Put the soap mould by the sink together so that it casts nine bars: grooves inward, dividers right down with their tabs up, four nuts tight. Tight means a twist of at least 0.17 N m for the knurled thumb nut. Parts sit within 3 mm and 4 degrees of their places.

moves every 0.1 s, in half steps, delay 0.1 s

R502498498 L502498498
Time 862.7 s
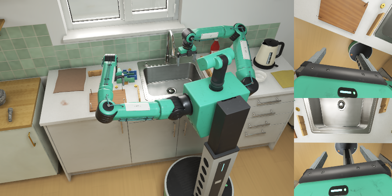C544 R562771617500600500594500535110e650730646 L441786574501600500594499534110e444745482

hold
L503498496
L501498494500498500500
L502500492
L500502490502496498500e501506494
L498504489502496498500e502506492
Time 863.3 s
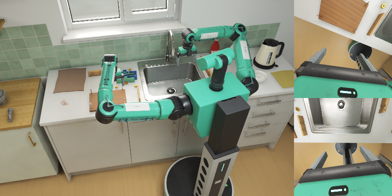C544 R562771617500600500594500535110e650730646 L441786573501600500594499535110e444746481

L498504487502496498500e500512492
L498506487501496496500e498516491
R504500499 L498508487501494496500e498518491
L496510487501494496500e498522491
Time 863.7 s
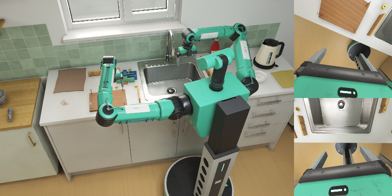C544 R562771617500600500594500535110e650730646 L440788571503600502593497538110e444749479

L498512487503494496500
L500514488503494494500e498528491
L502514490501494494500e495532495
L504516493501496494500e494534499
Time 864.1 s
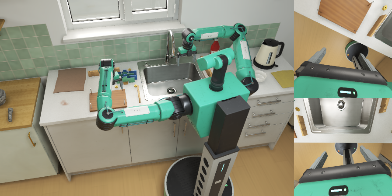C544 R562771617500600500594500535110e650730646 L439790569506600503591493542110e444754476

L507516497501496494500e492540500
L508516500503496494500e493538505
L509516504503498494500e492536509
L513516507501500496500e489540514
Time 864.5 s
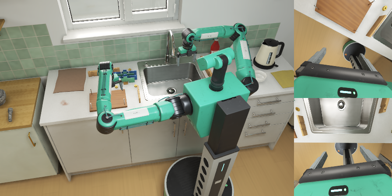C544 R562771617500600500594500535110e650730646 L440794569511599505589488544110e443761476

L514512511501500496500e486542522
L517512516501502496500e487538524
L519510518501502496500e487530526
L520508520500502498500
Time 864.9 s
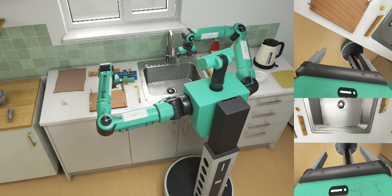C544 R562771617500600500594500535110e650730646 L442798572514599506589485544110e441768478

L520506522500504498500
L522502525e489522535
L522500525500504500500e488520538
Re498500500 L522496525500506502500e491508537
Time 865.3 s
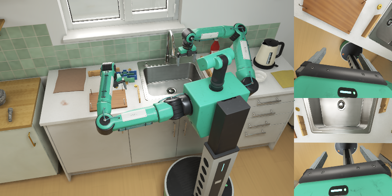C544 R562771617500600500594500535110e650730646 L446799577516599506589483542110e439773484

L520494524499506504500e490504539
Re498504500 L521486527499506506500e490494541
L522486525497506506500e492492539
L520486522497504506500e495492536
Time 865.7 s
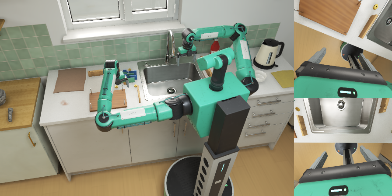C544 R562771617500600500594500535110e650730646 L450798582514599504591486538110e436773493

Re498502502 L518486520498504508500e493486533
L515486517498504508500e497486528
L513482515498504508500e497484526
L512484513499502506500e497486524
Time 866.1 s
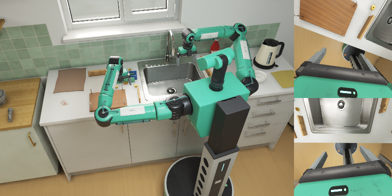C544 R562771617500600500594500535110e650730646 L453796586509600502593491536110e436771497

L510486510499502506500e498484518
L509486508499502506500e499484516
L509486506498502508500e499484516
L507488505499500506500e499490516
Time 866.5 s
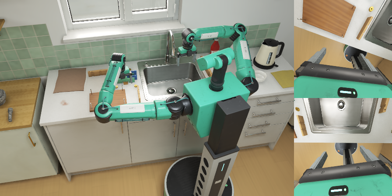C544 R562771617500600500594500535110e650730646 L454793589505600501594495534110e435768501

L505488505499500504500e500488512
L504490503499500504500
L504492501
hold
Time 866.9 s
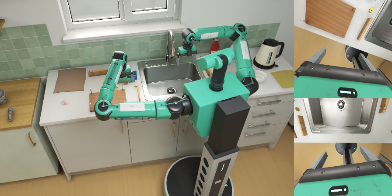C544 R562771617500600500594500535110e650730646 L455791590501600500594499534110e435765503

L504496499
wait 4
L504496499
L507496497
hold
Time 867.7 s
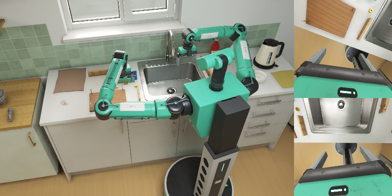C544 R562771617500600500594500535110e650730646 L455791590501600500594500534110e435765504

hold
hold
B501502501
B503510507
B507523517
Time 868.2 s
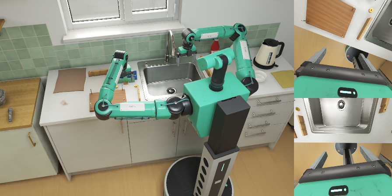C544 R562771617500600500594500535110e649730646 L455791590500600500594500534110e435765504

B512537527
B515548534
B517555539
B518559542
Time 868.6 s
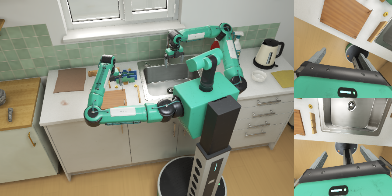C544 R536771613500600500590500543110e625730649 L432791577500600500591500542110e422765491

B518560543
B516556540
B514549535
B512538527
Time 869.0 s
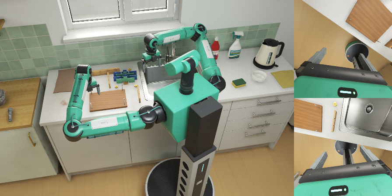C544 R499771602500600500585500553110e584730649 L400791553501600500585499553110e401765467

B509526519
B504512510
B504508507
B510515513
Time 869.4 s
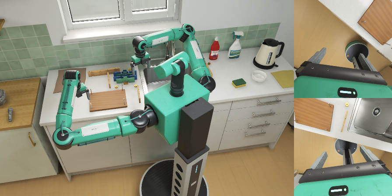C544 R486771597500600500582500557110e565730647 L389791544501600500582499557110e392765456

B517528522
B523538530
B528547537
B531552542
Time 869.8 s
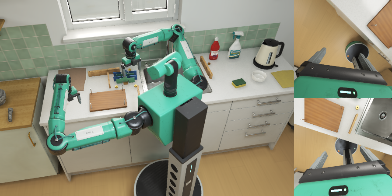C544 R465771592500600500578500563110e543730647 L373791532500600500578500563110e383765446

B532553543
B531552542
B527546537
B522538531
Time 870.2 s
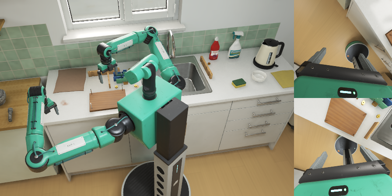C544 R426771577500600500568500573110e492730642 L343791505501600500569499573110e364765418

B517528523
B510516513
hold
hold
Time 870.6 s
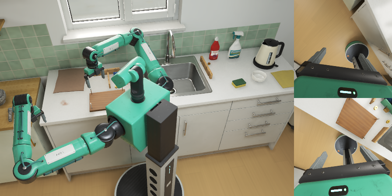C544 R414771570500600500565500576110e478730639 L334791495501600500565499576110e359765410

hold
hold
L495504495500500500500
L498500498
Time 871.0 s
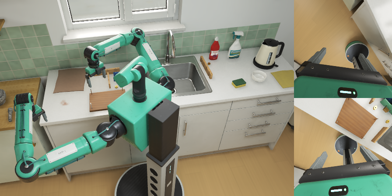C544 R415771571500600500565500576110e478730639 L335791495500600500566500576110e359765410

hold
hold
hold
hold
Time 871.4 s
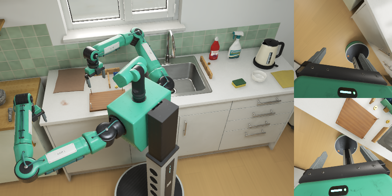C544 R415771571500600500565500576110e478730639 L335791496500600500566500575110e359765410

R498508520500512500460
R495520544500524500460
R492534572500538500460
R488542589500548500460
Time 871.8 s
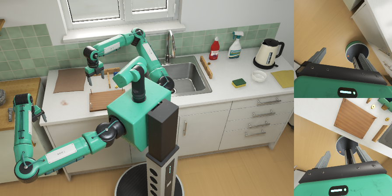C544 R414774577500600500574500568076e479732641 L335791495500600500566500575110e359765410

R487546597500552500465
R487544595502552500500e535524527
R487544595502552500500e532520523
R487546595502552500500e532524523
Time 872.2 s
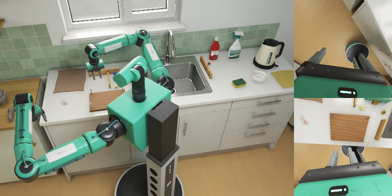C544 R410784597500600500594500535034e487737647 L335791496500600500566500575110e359765410

R487546595502552502500e525528519
R487546597502554500500e519526516
R487544597500552500500e514524513
R485544597500552500500
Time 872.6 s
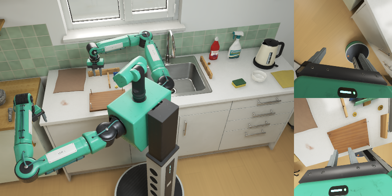C544 R407794618501600500600499497034e493742651 L335791495500600500566500575110e359765410

R487544595502552502500
R487546595502552502500
R487546597502554500500
R485546597502554500500
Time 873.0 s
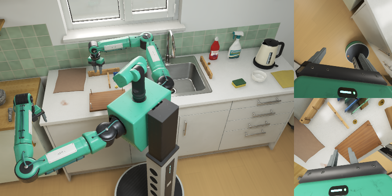C544 R403803638500600499591500459034e495748654 L335791495500600500566500575110e359765410

R485544595502552500500
R485544597502552500500
R485544595502552500500
R485544595502552502500
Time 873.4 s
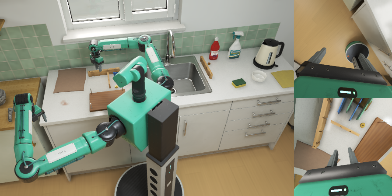C544 R399813659501600500569499427034e493754654 L335791495500600500566500575110e359765410

R485544597502552502500e465526491
R485546595502552500500
R487542589502550500500
R486544579504544501500
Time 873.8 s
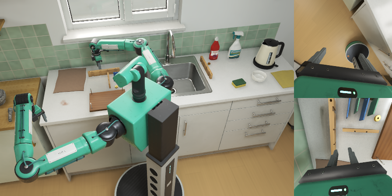C544 R395825682501600499532499405034e484762652 L335791495500600500566500575110e359765410

R492538553504530503500
R497532524502514502500
R501516506
R500504498
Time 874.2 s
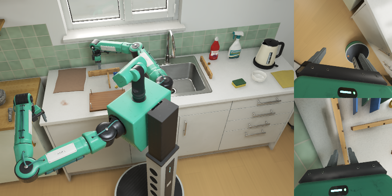C544 R394831689500600500518500402034e479766651 L335791495500600500566500575110e359765410

hold
hold
hold
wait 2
R504496499
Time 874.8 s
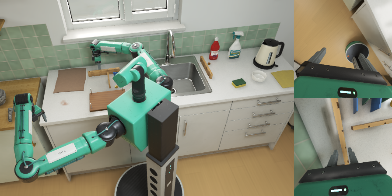C544 R394832689500600500518500402034e479767651 L335791495500600500566500575110e359765410

R507496497
hold
hold
hold
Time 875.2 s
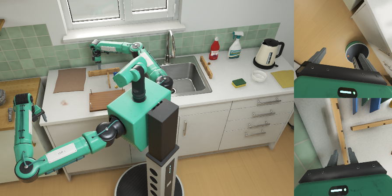C544 R394831689500600500518500402034e480766651 L335791495500600500566500575110e359765410

R498514498
R495532493
R497548493
R501552496
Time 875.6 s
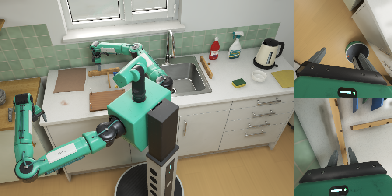C544 R393837688500600500518500402034e478770650 L335791495500600500566500575110e359765410

R502546498
R504532499
R504516499
R504504499
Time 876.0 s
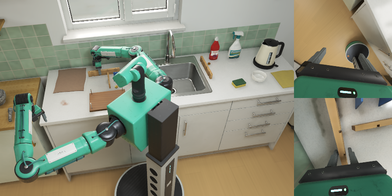C544 R393845688500600500518500402034e477773650 L335791495500600500566500575110e359765410

hold
R502496500500500500466
R502498500
hold
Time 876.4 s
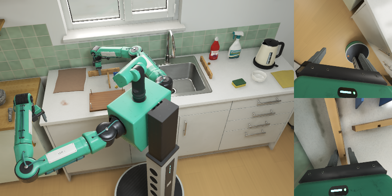C544 R393845688500600500518500402021e477774650 L335791495500600500566500575110e359765410

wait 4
R504500499
hold
hold
R504478499
R504454499
R502428500
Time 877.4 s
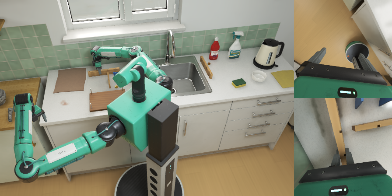C544 R393844688500600500518500402018e478773650 L335791495500600500566500575110e359765410

R503418494
R506416479
R512424462
R519444432e537454509
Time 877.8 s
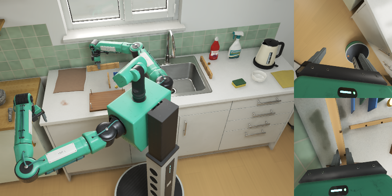C544 R393828686500600500518500402018e480765651 L335791495500600500566500575110e359765410

R524462409e540464512
R529474396498502500500e540474512
R529478396e533480509
R527482395e528476503
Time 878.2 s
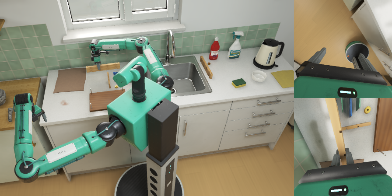C544 R398819669500600501518501402018e490757654 L335791495500600500566500575110e359765410

R525486393e518482502
R528490391e512486500
R528494391498502500500e506488499
R527496395e500490498
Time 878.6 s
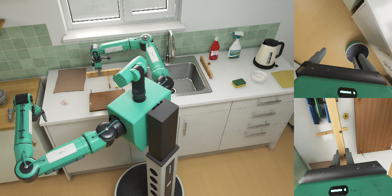C544 R403817647500600500517500402018e496752655 L335791495500600500566500575110e359765410

R525498403e491488494
R519498424e489490494
R514498450e491496496
R507500477
